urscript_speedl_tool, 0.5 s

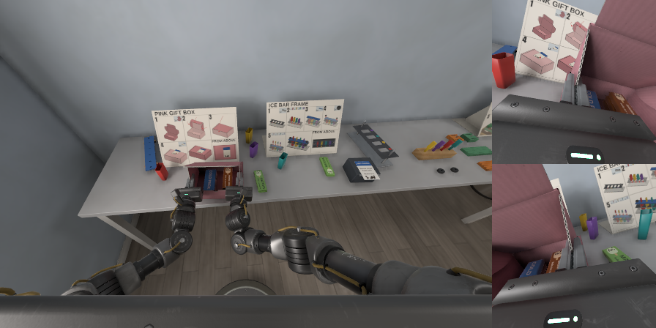R -28 646 470, 1 0 100, 100 4 -1, 2. L -247 648 465, -5 0 100, 100 -4 5, 2. Base. Head 0 50. Camera 1620, 0 77 64, 100 0 0

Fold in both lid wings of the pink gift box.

speedl(in_tool([0.003, 0.000, -0.023, 0.00, 0.00, 0.00]), a=5) # right
rq_move(213) # right
speedl(in_tool([0.000, 0.000, 0.000, 0.00, 0.00, 0.00]), a=5) # left
rq_move(255) # left
set_base([0.000, 0.000, 0.000])
set_head([0.00, 0.00])
